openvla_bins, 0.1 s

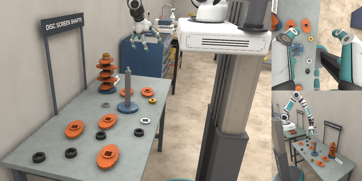R 64 -280 1289, 29 66 69, 52 49 -69, 138, tips 0 -81 147, 72 -23 147, 44 61 147, -44 61 147, -72 -23 147. Base. Camera 703, 2 -91 -41

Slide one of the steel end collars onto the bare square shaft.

110 129 131 125 120 135 207 128 130 128 128 128 128 128 128 128 128 128 128 128 128 128 128 128 128
